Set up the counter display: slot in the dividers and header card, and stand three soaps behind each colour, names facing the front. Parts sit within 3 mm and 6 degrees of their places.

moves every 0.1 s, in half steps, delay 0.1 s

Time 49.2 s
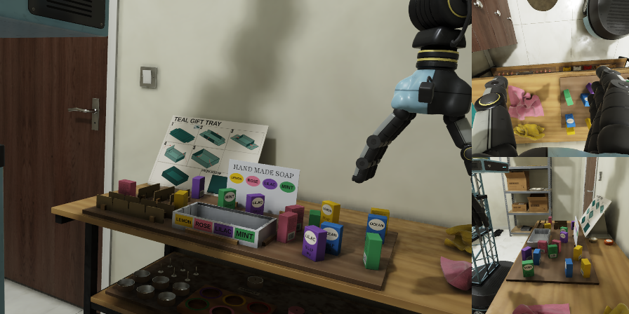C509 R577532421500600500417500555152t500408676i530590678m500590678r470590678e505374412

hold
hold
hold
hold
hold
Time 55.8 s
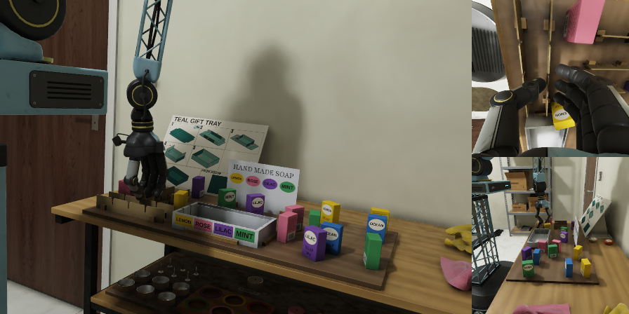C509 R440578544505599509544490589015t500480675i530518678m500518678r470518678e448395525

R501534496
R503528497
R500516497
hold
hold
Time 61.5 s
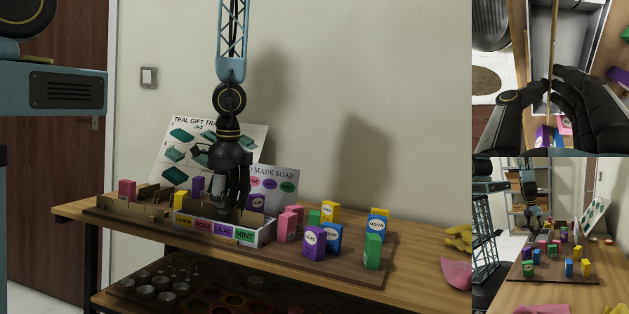C509 R499576508505599508543490590000t500488675i530509677m500509678r470509678e484393488

R500530500
R500528500
R500526500
R500518500
R499512499
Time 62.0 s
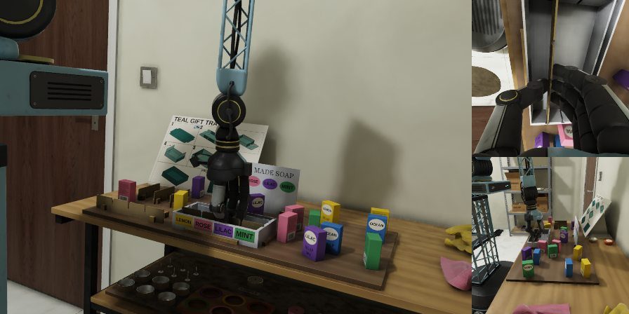C509 R499583509505600508543490590000t500488675i530509677m500509678r470509678e489400489

hold
hold
Rt500505498i500498499m500497499r500497499
R500502500t500499500i500499500m500499500r500499500
Ri500501500m500501500r500501500
R500500500t500499500
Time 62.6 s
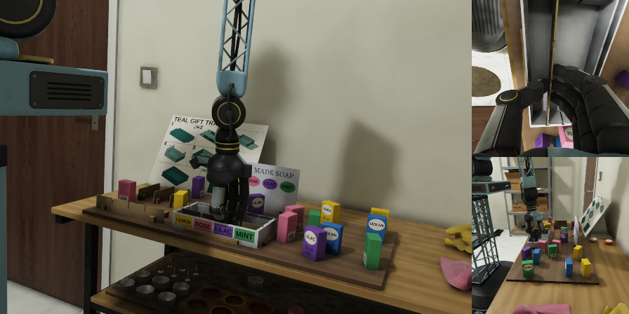C509 R499584509505600508543491590000t500488675i530510678m500509678r470509678e489401489

Rt500499500i500501500m500502500r500502500
Rt500498500i500502500
Rt500494500i500505500m500505500r500505500
R500498500t500492500i500506500m500506500r500507500
R499486499t500490500
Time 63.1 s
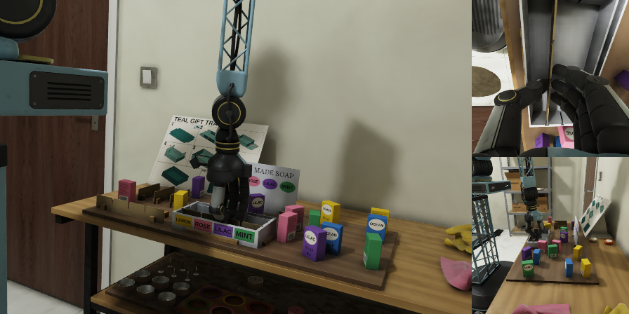C509 R499583509505600508543490590006t500485675i530515678m500514678r470514678e489400489

R497470500t500491501m500503500
R489446503t500492501
R473428510t500499501m500501500
R442430522t500503500
R411448533500502500500t500504500
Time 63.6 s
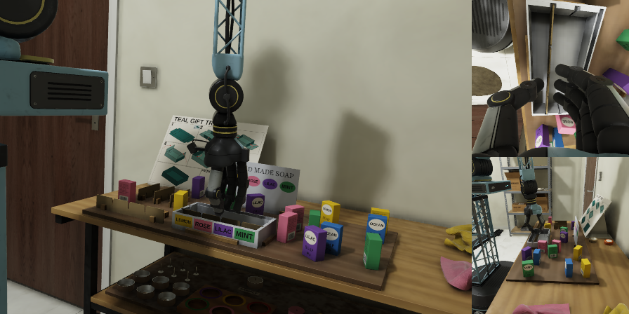C509 R494570510506599509543490590017t500477676i530517678m500517678r470517678e478388489

R391478542
R383502545e458496548
R381514543e471512553
R381518543e474516555
R381516543e468518558
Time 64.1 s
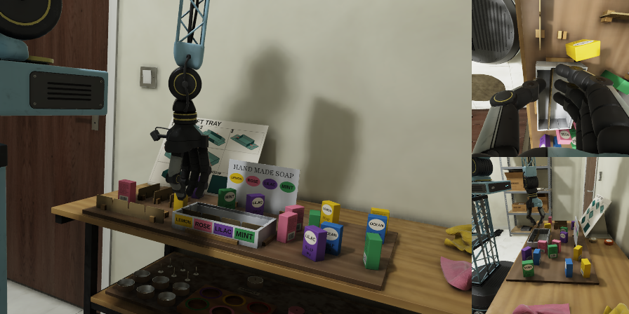C509 R468569520506599508544490589014t500480675i530517678m500517678r470517678e468386498

R380516545e465522561
R381516543
R384518543500502503500
R394520539
R410518535
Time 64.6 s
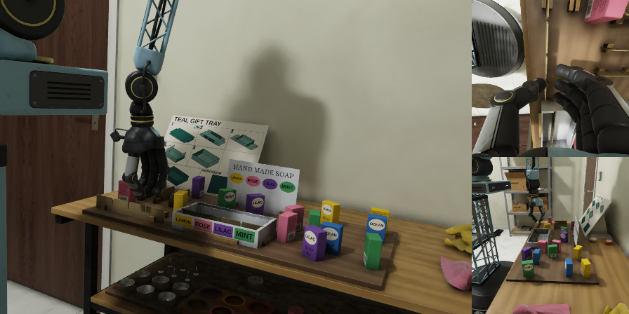C509 R439574531505600508545490589014t500480675i530517678m500517678r470517678e457391515

R438518523
R465518513e500526523
R484512504
hold
hold
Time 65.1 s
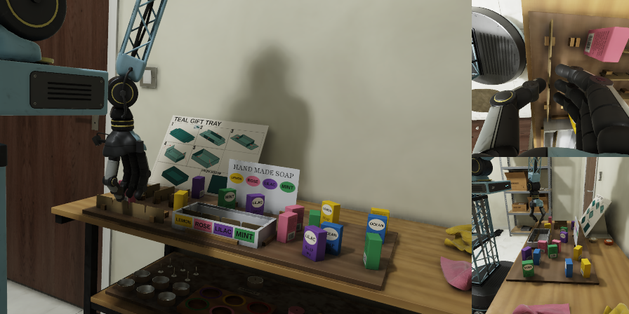C509 R428577536505600508545490589014t500480675i530517678m500517678r470517678e452397524

hold
hold
hold
R500514500
R500528500
